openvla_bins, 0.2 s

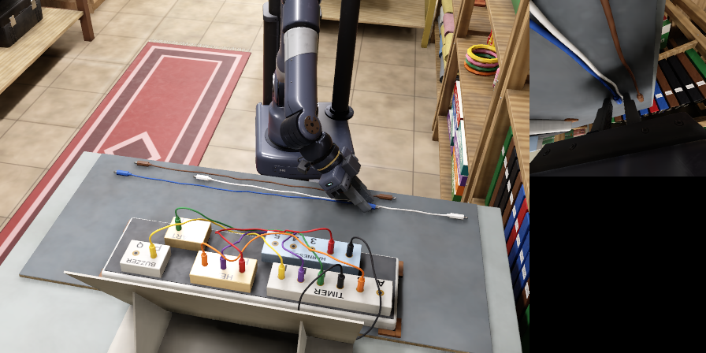R 224 56 1297, 67 69 28, 33 -61 72, 22. Base. Camera 1022, 1 -77 -64

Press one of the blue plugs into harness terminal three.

128 128 128 128 128 128 1 128 128 128
